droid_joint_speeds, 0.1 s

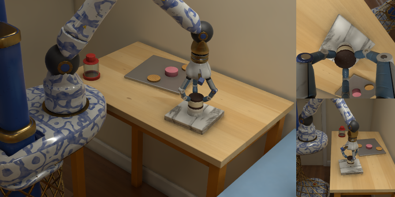R joints 31 30 -12 104 8 48 -149, 408 -293 87, -1 1 -100, -21 98 1, 51, tips 0 -34 137, 29 16 137, -29 16 137. Torso joints 545. Base. Camera -833 -1160 983, 64 57 -52, 67 -74 2

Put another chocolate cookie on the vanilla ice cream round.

[0.00, -0.04, 0.00, -0.02, -0.01, 0.06, 0.01, 0.64, 0.000, -0.011, 0.011, 0.011, 0.010, 0.011, -0.011, 0.011, 0.010, 0.000, 0.000, 0.000, 0.00]
